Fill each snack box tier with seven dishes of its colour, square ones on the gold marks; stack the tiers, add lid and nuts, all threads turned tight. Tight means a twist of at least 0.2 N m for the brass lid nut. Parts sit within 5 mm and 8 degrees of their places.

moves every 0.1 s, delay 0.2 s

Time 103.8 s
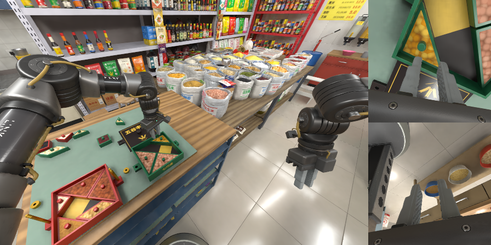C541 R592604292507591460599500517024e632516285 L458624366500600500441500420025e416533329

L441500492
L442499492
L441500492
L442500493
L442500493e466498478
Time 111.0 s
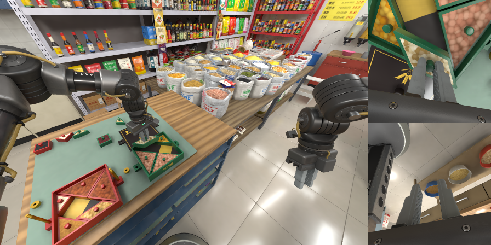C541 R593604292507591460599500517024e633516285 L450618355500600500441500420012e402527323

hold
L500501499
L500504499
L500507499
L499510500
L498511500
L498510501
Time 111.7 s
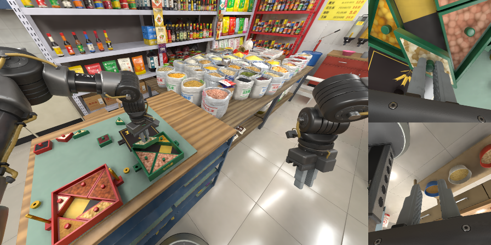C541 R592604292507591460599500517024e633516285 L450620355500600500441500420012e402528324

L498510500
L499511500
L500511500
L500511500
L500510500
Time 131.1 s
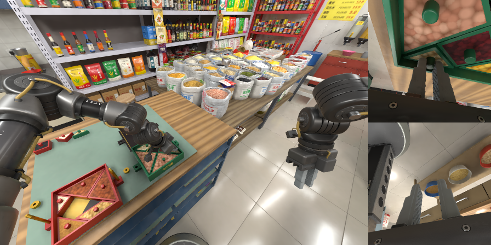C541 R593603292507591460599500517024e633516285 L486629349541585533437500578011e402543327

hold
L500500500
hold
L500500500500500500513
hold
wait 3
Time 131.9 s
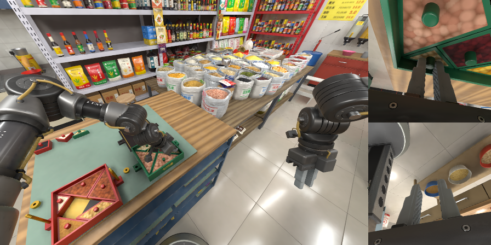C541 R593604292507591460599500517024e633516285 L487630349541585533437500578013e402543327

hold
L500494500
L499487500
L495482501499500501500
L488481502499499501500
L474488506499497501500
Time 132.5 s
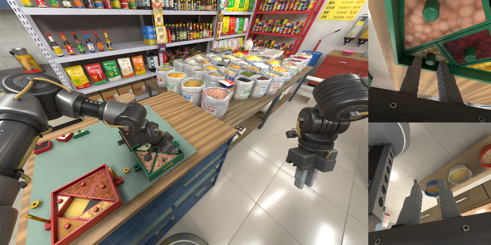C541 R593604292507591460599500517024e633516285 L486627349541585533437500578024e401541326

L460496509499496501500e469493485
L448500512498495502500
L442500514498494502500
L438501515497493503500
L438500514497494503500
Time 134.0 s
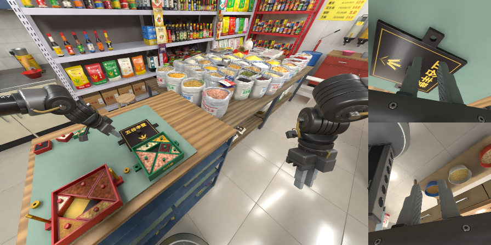C541 R593604292507591460599500517024e633516285 L408623368522593531419500558024e360537297

L440501513497494502500e500507502
L439501513497493502500
L440500515498493502500
L440500515498494502500e515511520
L445501513498494502500e522513526
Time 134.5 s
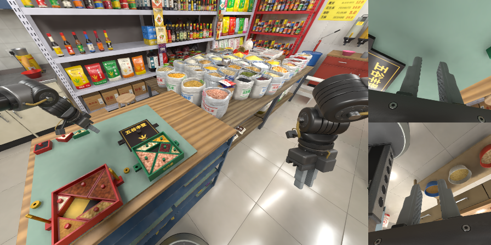C541 R593604292507591460599500517024e633516285 L372623376515595527412501547024e360540297

L451502512499494501500
L463502510500496501500
L477503506500498502500
L489502504
hold
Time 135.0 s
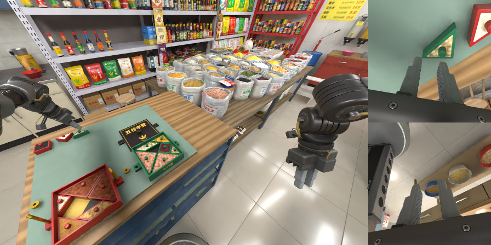C541 R593604292507591460599500517024e633516285 L346623382512596526407501538024e371547310

hold
hold
L500500500
hold
hold
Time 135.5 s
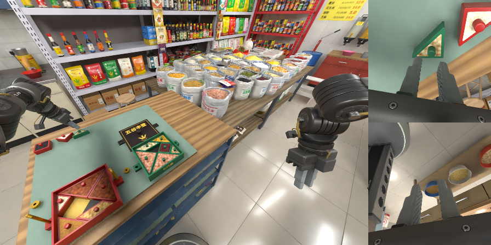C541 R593604292507591460599500517024e633516285 L342624384510596526407500537024e374550313

L500502500
L500504500
L500508500
L500512500
L500514500
L500513500500499500500
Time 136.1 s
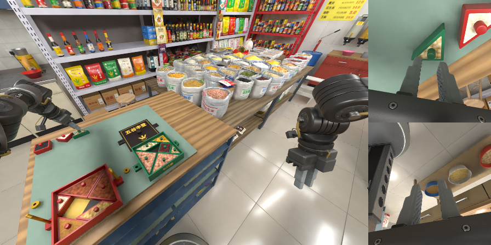C541 R593604292507591460599500517024e633516285 L342627384510596526407500537024e374551313

L500510500
L500506500
L500502501
hold
hold
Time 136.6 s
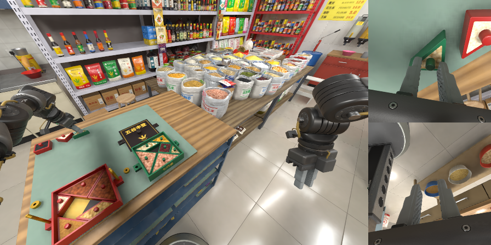C541 R593604292507591460599500517024e633516285 L342632384510596526407500536024e374555313

L500500499500500500476
hold
hold
L500500500
hold
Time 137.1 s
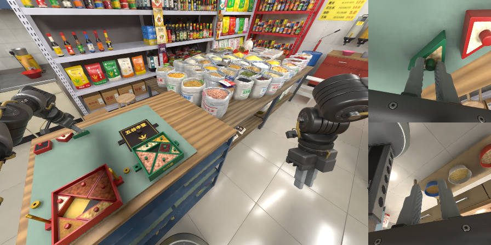C541 R593604292507591460599500517024e633516285 L342632384510596526407500536013e374555313

hold
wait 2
L501494500
L503487500500498500500
L509476498500492500500
L519468495499485500500
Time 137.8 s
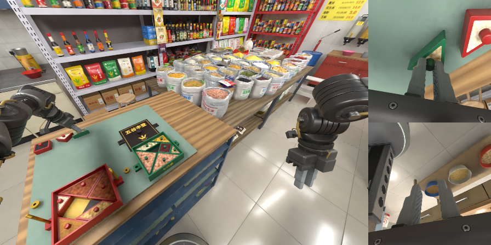C541 R593604292507591460599500517024e633516285 L342631384510596526407500536012e374554313

L529469491499477500500
L538475489500471500500
L542484489501467500500
L544494490500465499500
L546500489499463499500e506495505
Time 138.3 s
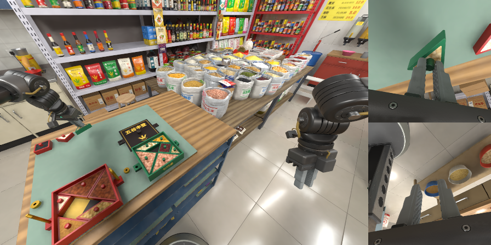C541 R593604292507591460599500517024e633516286 L356617381498596528400499498012e363543302

L547501488499463499500e515487513
L548500487500463500500e523480519
L547500486500463500500e530478523
L546500486499463499500e536477525
L547500486499463499500e542477526
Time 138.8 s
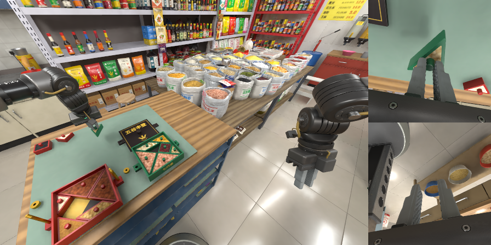C541 R593604292507591460599500517024e633516285 L378616374483596522419500441012e367537305

L547500486499463500500e546478525
L547500486500463500500e548480522
L548499486500462500500e548485520
L548499486500462499500e546488517
L548500486499463499500e543492514
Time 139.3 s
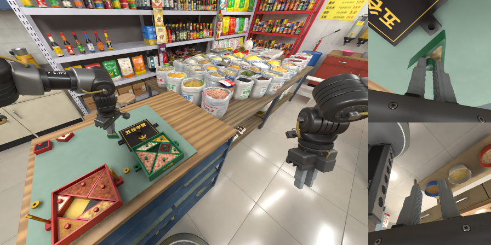C541 R593604292507591460599500517024e633515285 L405616366473596506481500402012e389525317

L548500486499463499500e541495512
L549500486500463500500e538497510
L549500486500463500500e532501508
L550500486500463499500e530502507
L550500487500463499500e524504505
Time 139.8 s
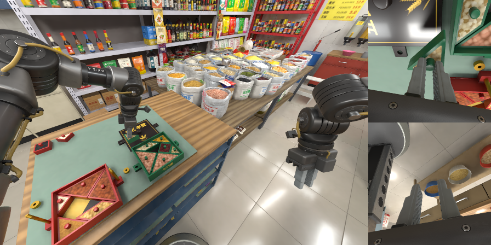C541 R593604292507591460599500517024e633516285 L431616358475596487548500412012e412521324

L547500488500465500500e521503504
L541502489500470500500e515504503
L530503492500477499500
L518506495500485499500
L508505498
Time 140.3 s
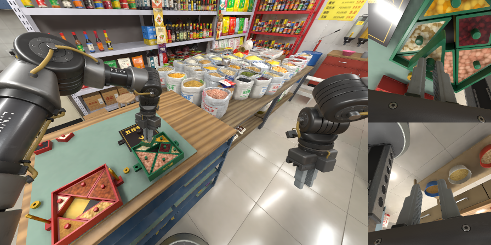C541 R592604292507591460599500517024e633516285 L456616352487596475590500456012e425523327

L502502500500498500500
hold
hold
hold
L500500500
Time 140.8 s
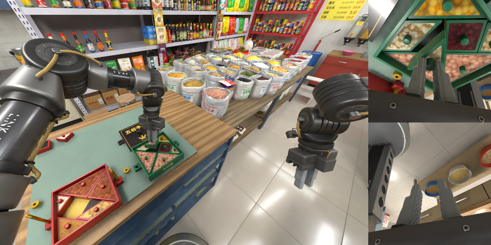C541 R593604292507591460599500517024e633516285 L459618351490596474593500464012e426525327

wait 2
L500501499
L500504499
L500507499
L500510500
L500511500
L500511500
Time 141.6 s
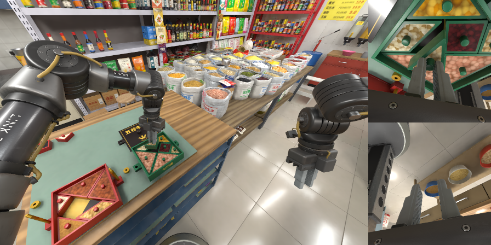C541 R592604292507591460599500517024e633516285 L459619351490596474593500464012e426527328

L500511500
L500511500
L500511500
L500511500
L500510500
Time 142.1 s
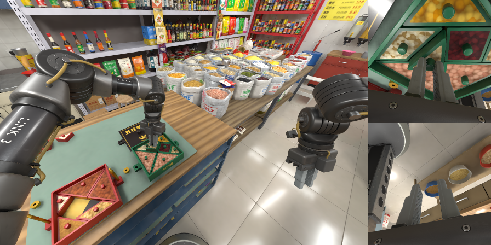C541 R592604292507591460599500517024e633516285 L459626351490596474593500464012e426531329

L499507500
L499504499
L500503499
hold
hold
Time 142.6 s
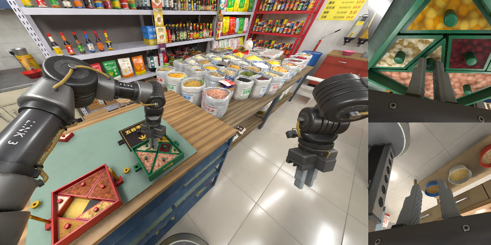C541 R592604292507591460599500517024e633516285 L459630351490596474593500464012e426534330

hold
L500500500500501500512
hold
hold
hold
hold
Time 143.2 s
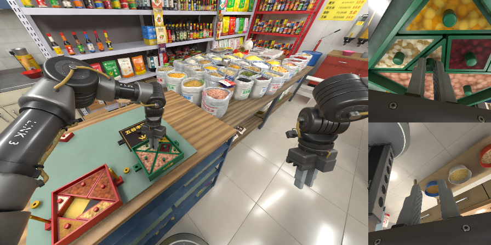C541 R593604292507591460599500517024e633516285 L459631351490596474593500464013e426535330

hold
L500493500
L498487500
L492482501499502500500e498484496
L483482501498506500500
L469487504498512501500
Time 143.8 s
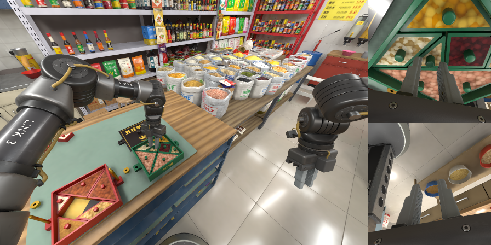C541 R593604292507591460599500517024e633516285 L459629351490596474593500463024e426533330

L454496506498516501500
L443499508498520502500
L438500509497522502500e485490494
L438499509497523503500e487491495
L438499509498523504500e480499496
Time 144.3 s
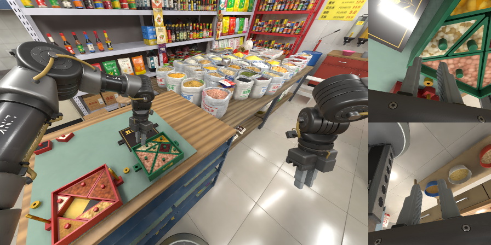C541 R592604292507591460599500517024e632516285 L443623353484595474584499446024e419526327

L438499509498523504500
L436500510498523504500e477502495
L437499511498523504500e475502493
L437499510498523504500e472505493
L438499510499524505500e468505490
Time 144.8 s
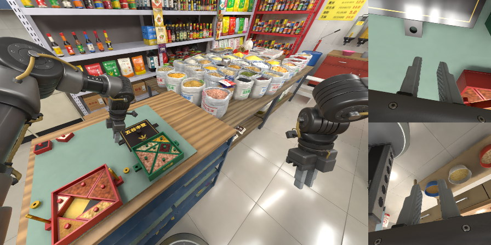C541 R592604292507591460599500517024e633516285 L407623359467592480551500414024e409525324

L438500511500524505500e466505488
L438500511500523505500e464507486
L438499512500523505500e462509483
L438500512501523504500e457514479
L440499512501523504500e454518474
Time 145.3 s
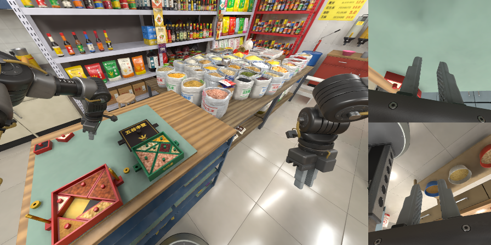C541 R593604292507591460599500517024e633516285 L373623365455589495511499401024e392528319

L440499512502523504500e453522471
L440499512502523503500e456523469
L443499511502522502500e462522470
L450500510502519502500e471521475
L463502507502514502500e480518483
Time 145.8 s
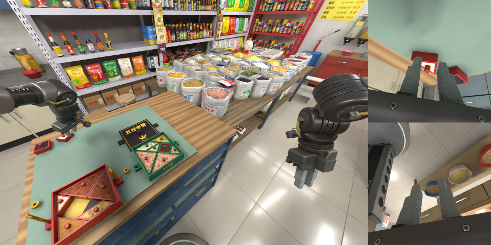C541 R593604292507591460599500517024e633516285 L344622371451586514472500404024e368537306

L477503505501509501500e489513489
L490502504e495509494
hold
L500499501
L500499500501500500500
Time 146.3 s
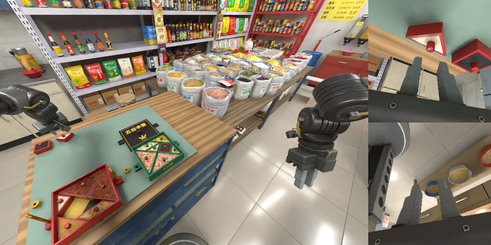C541 R593604292507591460599500517024e633516285 L324623374455585527448499415024e360545298

hold
hold
L500502500
L500505500
L500509500
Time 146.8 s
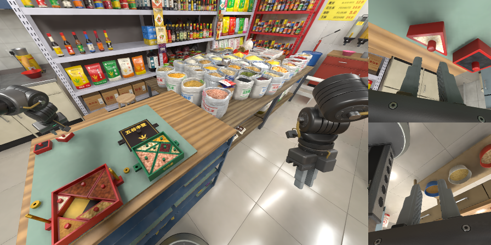C541 R593604292507591460599500517024e633516285 L324623375455585528448500415024e359545298

L500512500
L500513500
L500513501
L500510501
L501506501
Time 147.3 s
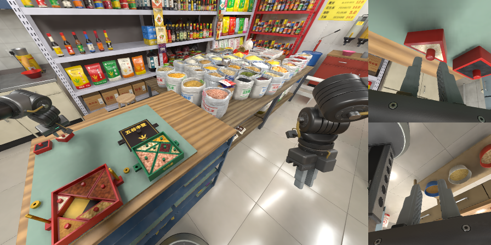C541 R593604292507591460599500517024e633516285 L324628375455585528448500415024e359548298

L501502500
hold
hold
L500500500500500500476
hold
hold
